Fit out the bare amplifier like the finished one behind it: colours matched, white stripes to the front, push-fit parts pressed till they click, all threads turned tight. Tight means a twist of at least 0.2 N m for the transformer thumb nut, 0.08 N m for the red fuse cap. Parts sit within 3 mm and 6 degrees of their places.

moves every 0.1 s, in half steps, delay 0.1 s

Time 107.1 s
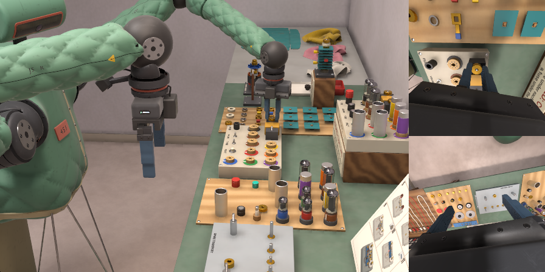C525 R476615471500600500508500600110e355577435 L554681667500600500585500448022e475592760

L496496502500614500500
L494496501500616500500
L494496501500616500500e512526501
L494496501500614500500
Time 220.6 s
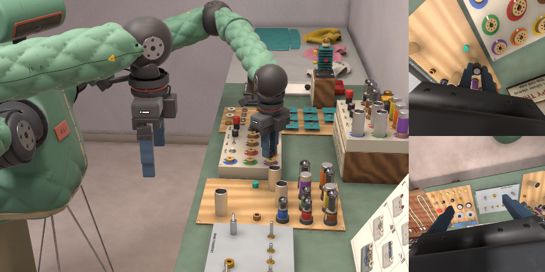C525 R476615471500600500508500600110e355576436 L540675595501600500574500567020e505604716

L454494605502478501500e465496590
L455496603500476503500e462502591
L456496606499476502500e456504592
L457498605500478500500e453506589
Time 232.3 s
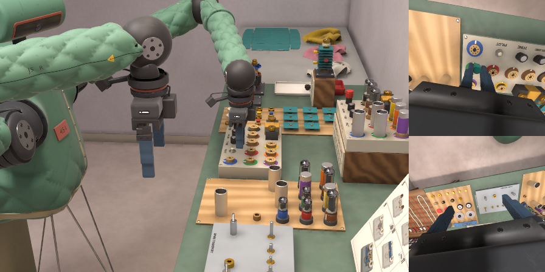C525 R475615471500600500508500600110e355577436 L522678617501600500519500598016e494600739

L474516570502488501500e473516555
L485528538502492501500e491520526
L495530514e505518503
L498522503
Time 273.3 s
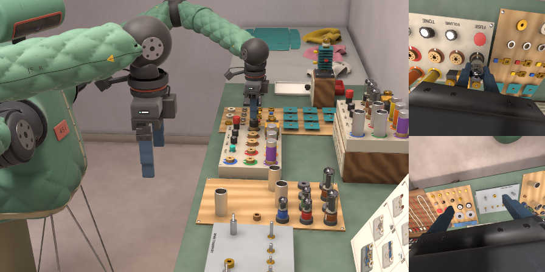C525 R475615471500600500508500600110e355577435 L539678667500600500526499596027e470612773

L499530502
hold
hold
hold
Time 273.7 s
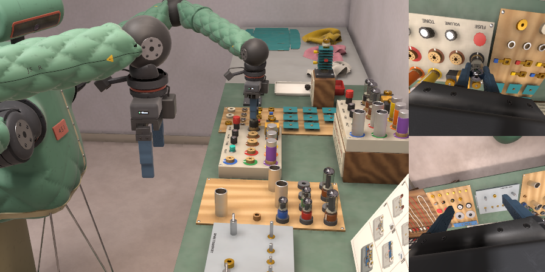C525 R475615471500600500508500600110e356576435 L539678667500600500526500596027e470611773

L499516502
L499504502
L499498502500500500500
L499494502
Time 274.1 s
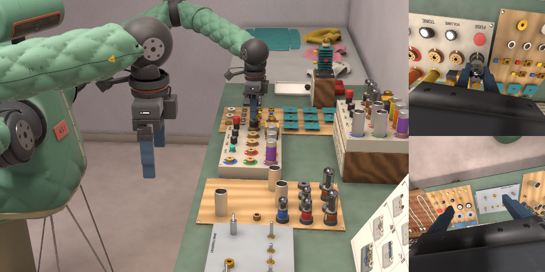C525 R476615471500600500508500600110e356576436 L539678667500600500526500596027e470612773

L499492502
hold
hold
L499492502500500500513
hold
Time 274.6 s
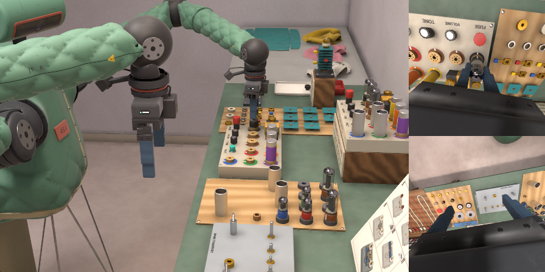C525 R476615471500600500508500600110e355577435 L539678667500600500527500596027e470611773

hold
hold
L499492502
L499468502
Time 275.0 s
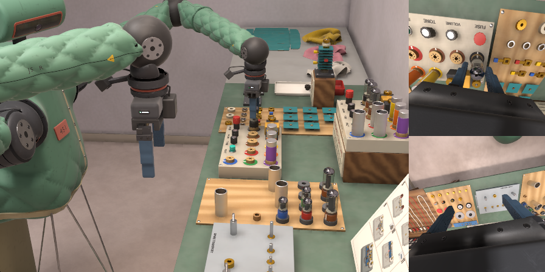C525 R475615471500600500508500600110e355577435 L539677667500600500526500596040e470611773

L498438499e501476491
L501424488500498500500e507466483
L505422472500496500500e519464470
L515440442500492500500e541466446
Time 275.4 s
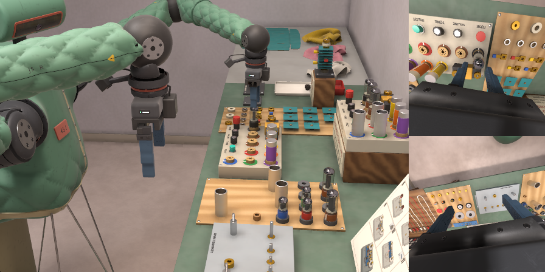C525 R475615471500600500508500600110e355577435 L539664664500600500525500597040e471605770

L526456413500486500500e559466424
L530478396500484500500e570470410
L529488391500482500500e572478404
L528498392500482500500e568482401
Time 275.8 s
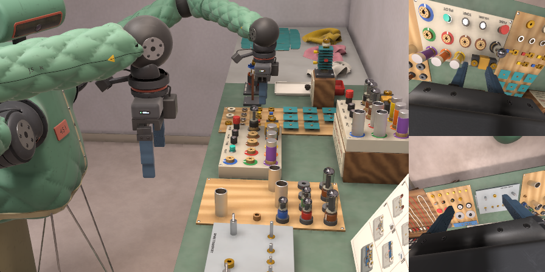C525 R476615471500600500508500600110e355577435 L546658644500600500515500599040e483598754

L527502394498482499500e564488401
L529502395498482499500e558488399
L530502393498484499500
L530502389498484499500
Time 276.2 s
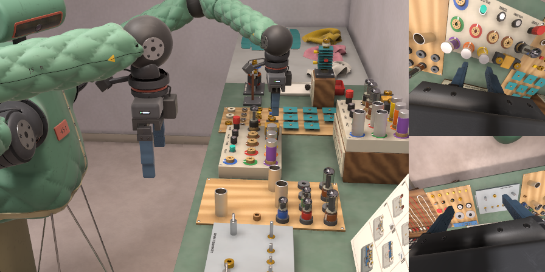C525 R475615471500600500508500600110e355577436 L552659622499600500502500600040e494595734

L528502392498482499500e549498390
L528504392498482499500e546498385
L529502395500482497500e540502386
L529502395500484497500e537508384
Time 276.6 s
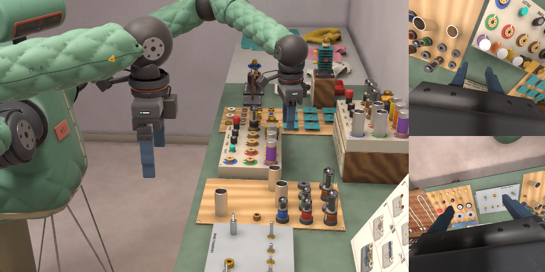C525 R476615471500600500508500600110e355576436 L559660599500600500489500599040e503594713

L530502393498484499500e533510378
L529502391500482500500
L530504393500482500500
L529502391498482499500
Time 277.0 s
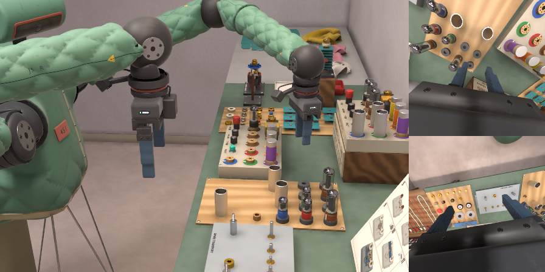C525 R476615471500600500508500600110e355576436 L565661577499600501477499597040e508595690

L531504392498482499500
L528506392500482497500e508522365
L529512395500484497500
L527518401500484497500
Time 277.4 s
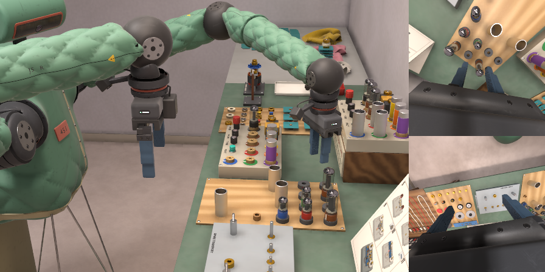C525 R476615471500600500508500600110e355576436 L572663554500600500465500594040e510598665

L526528408498486499500
L517532438498490499500
L509532470
L502522494500498497500
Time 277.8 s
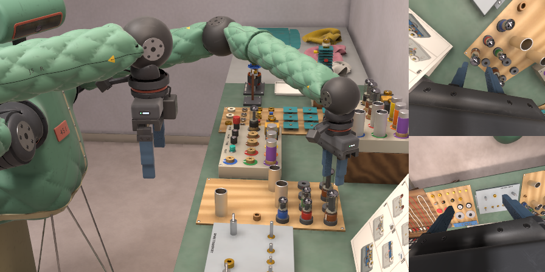C525 R476615471500600500508500600110e355576436 L576670540500600500458500591040e510605649

L499512502
L498502503
hold
hold
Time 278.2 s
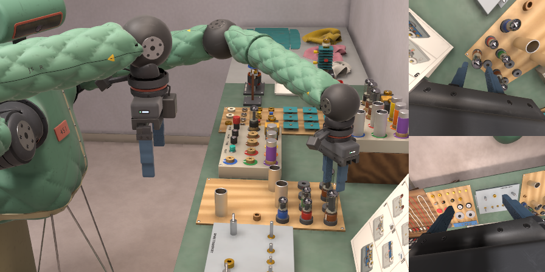C525 R475615471500600500508500600110e355576436 L576672540500600500458500591040e510606649

hold
hold
hold
L499496504
L498496506
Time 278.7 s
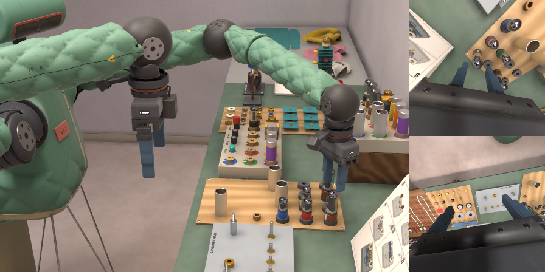C525 R475615471500600500508500600110e355576436 L576672540500600500458500591040e510606649

hold
hold
hold
L497526500
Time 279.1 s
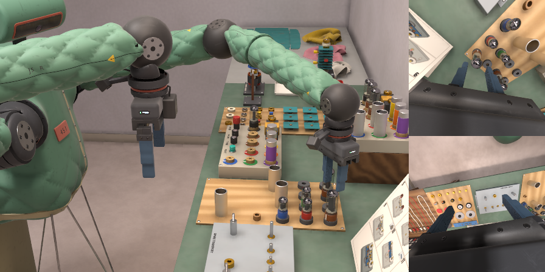C525 R475615471500600500508500600110e355576436 L576672540500600500458500591040e510606649

L497556500
L497564500
L499544502e504532478
L496520502
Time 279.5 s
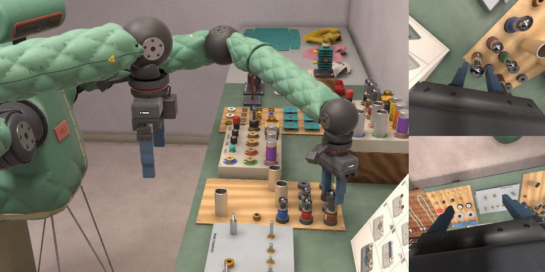C525 R476615471500600500508500600110e355576436 L576683540500600500458500591040e511611649

L496502502
hold
hold
hold
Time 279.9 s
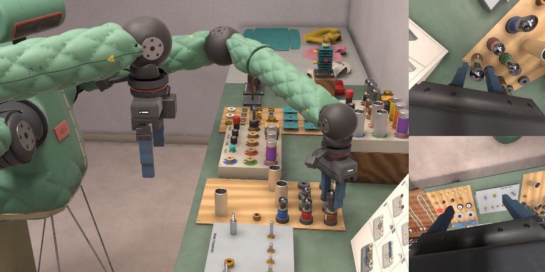C525 R475615471500600500508500600110e355576436 L576684540500600500458500591040e511611649

hold
L499498502
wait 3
L499496502500500500460
hold
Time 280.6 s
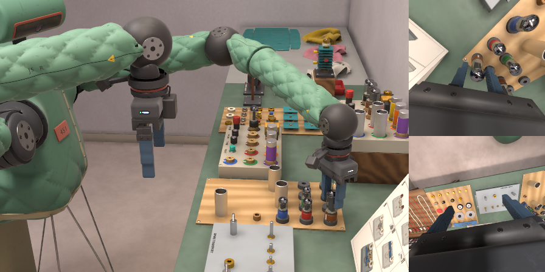C525 R475615471500600500508500600110e355576436 L576684540500600500458500591040e511611649

hold
hold
hold
hold
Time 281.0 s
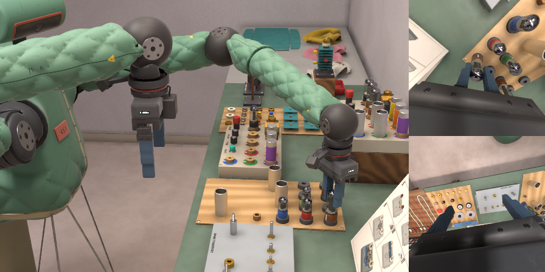C525 R475615471500600500508500600110e355576436 L576684540500600500458500591027e511611649

L498480503
L498448503
L493416517500502500500
L485402538500504500500
L476408564499508502500
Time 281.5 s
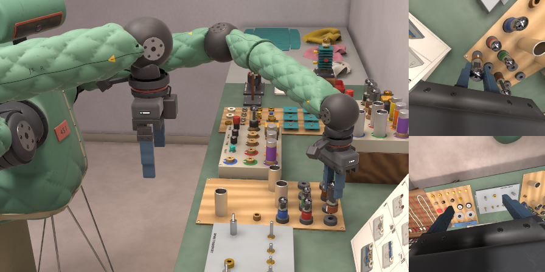C525 R476615471500600500508500600110e355576436 L575673542500600500459500591027e510604653

L469424584499512502500e498458575
L466444599499516502500e496462591
L465458608502516501500
L462470611502516501500
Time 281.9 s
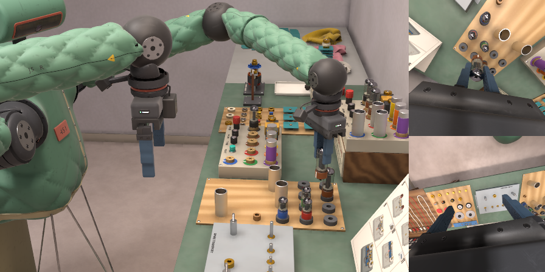C525 R475615471500600500508500600110e355576436 L569659558500600499467501595027e509594674

L460476614502516501500
L459482616499518502500
L459486616499518502500e484496604
L460488614502516501500
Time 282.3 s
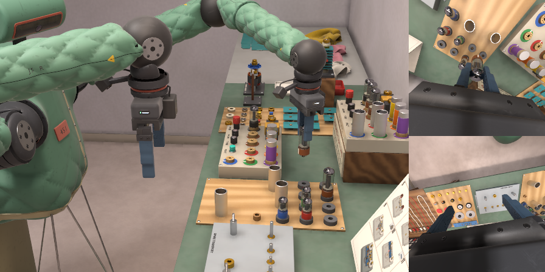C525 R475615471500600500508500600110e355576436 L562655581501600499479501598027e505591699

L460488614502516501500
L459492616502518501500
L461492617500518503500e469510601
L462492615500518500500e465508598
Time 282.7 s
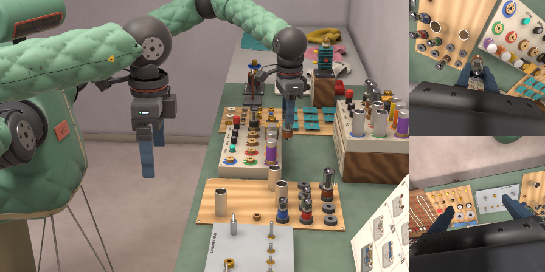C525 R475615471500600500508500600110e355576436 L554653604500600500491500600027e499591722

L462492615500516500500e460512597
L460498614502516501500e458520596
L460502614500516503500e455522593
L460512614502518501500e454528592
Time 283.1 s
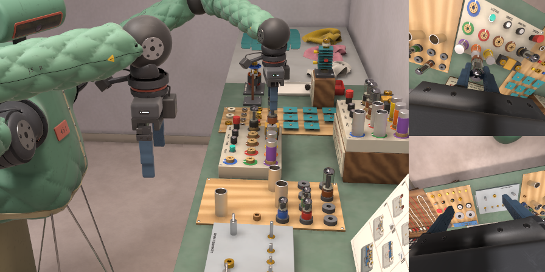C525 R475615471500600500508500600110e355577435 L546652627500600500503500600027e488593743

L462524611500516500500e452534588
L465544600500514500500e456540579
L471564582500512500500e467548563
L479570556502510501500e482544542
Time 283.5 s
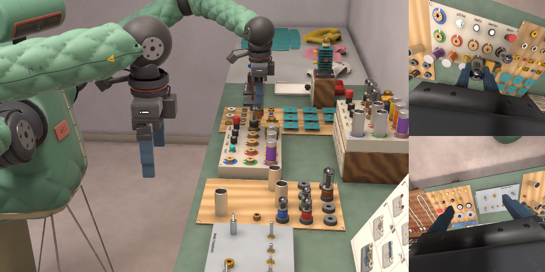C525 R475615471500600500508500600110e355577435 L538659648500600500513500599027e478601761

L490560527e498532516
L496540509e507520500
L497524500e509510494
L497510500e507508497
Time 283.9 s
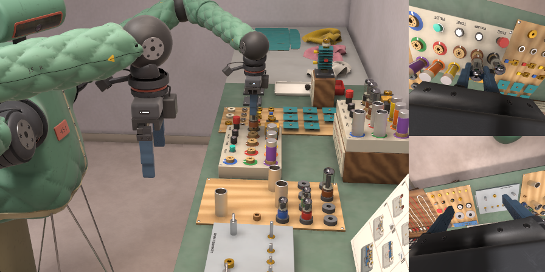C525 R476615471500600500508500600110e355577435 L537671653500600500517500599027e477605764

Le507508497
hold
hold
hold
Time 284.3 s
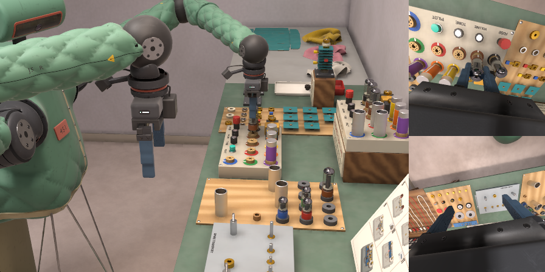C525 R476615471500600500508500600110e355577435 L537672653500600500516500599027e477606764

L499498502
L500500503
L500502503
L499502502
L498506503
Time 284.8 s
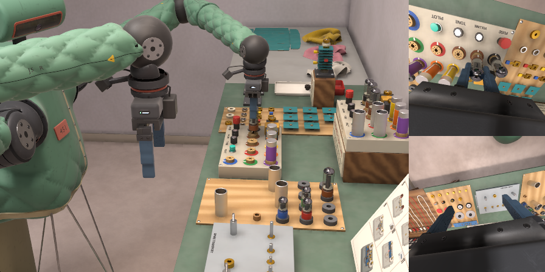C525 R476615471500600500508500600110e355577435 L537672653500600500516500599027e477606764

L498508503
L499512502
L499514502
L499510502
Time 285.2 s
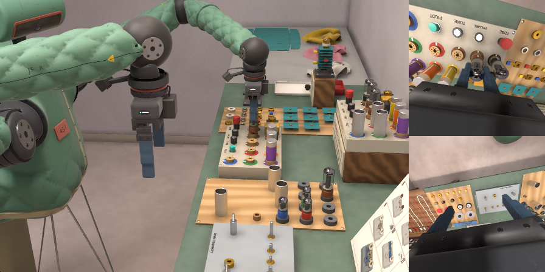C525 R475615471500600500508500600110e355577435 L537675653500600500516500599027e478607764

hold
hold
L499510502
L499520502
L499526502e509506491
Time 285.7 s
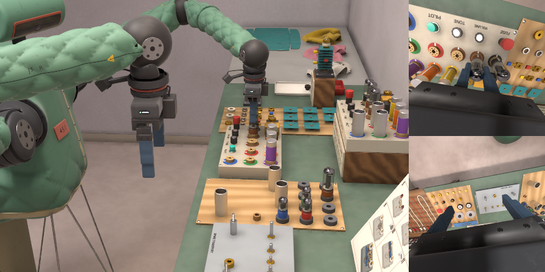C525 R475615471500600500508500600110e355576435 L537675653500600500516500599027e478608764

L499532502
hold
hold
hold
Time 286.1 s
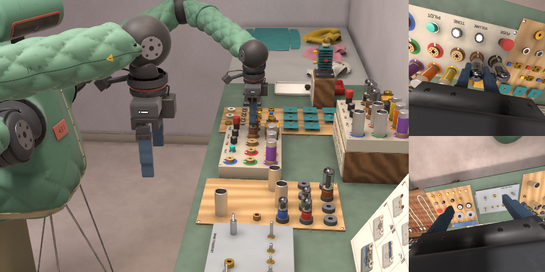C525 R475615471500600500508500600110e356576436 L537676653500600500516500599027e478607764

hold
L500516503
L500504503
L500496500
L500492500
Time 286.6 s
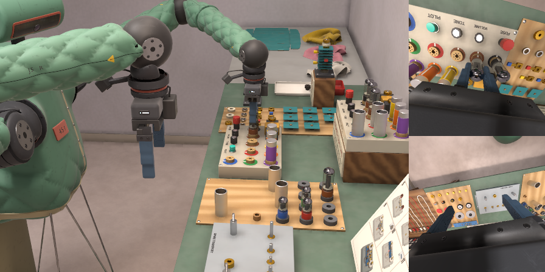C525 R476615471500600500508500600110e356576436 L537676653500600500516500599027e478608764

hold
hold
L500492500500500500513
hold
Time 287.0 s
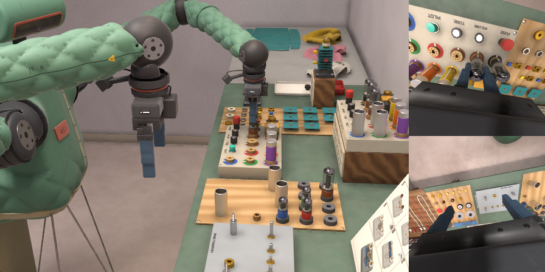C525 R476615471500600500508500600110e355577435 L537676653500600500516500599027e477607764

hold
hold
L498492503
L498466503
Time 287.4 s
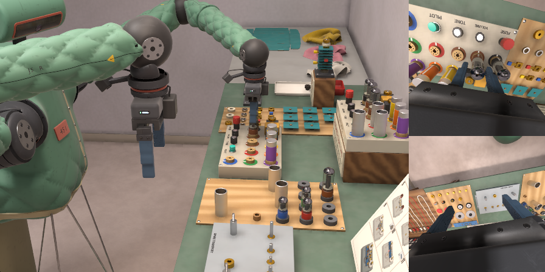C525 R475615471500600500508500600110e355577435 L537675653500600500516500599040e478607764

L499438502
L504422491500502500500e506468482
L510426475500504500500e516464467
L527442445500508500500e538466441
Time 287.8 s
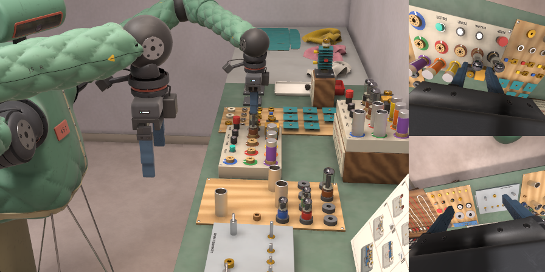C525 R475615471500600500508500600110e355577435 L538663652500600500517500599040e478601762

L540460420500512500500
L546482405500514500500
L548494402500514500500
L548502399500514500500e565498396
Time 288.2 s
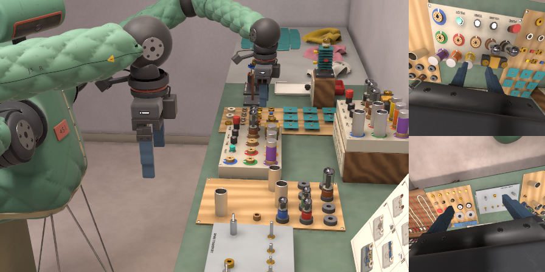C525 R476615471500600500508500600110e355577435 L546656635500600500525500597040e489598745

L547504401498514499500e559498394
L545508402498514499500e556506395
L547508403500514497500e551510394
L548508402500514497500e549514390
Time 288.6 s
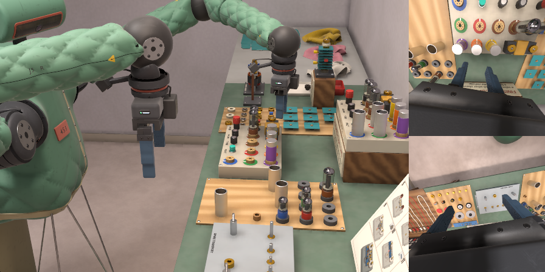C525 R475615471500600500508500600110e355576436 L556658614499600500535500594040e500597724

L548510402498514499500e546520388
L548510402498514499500e541520384
L548508402498514499500
L547510403501514498500
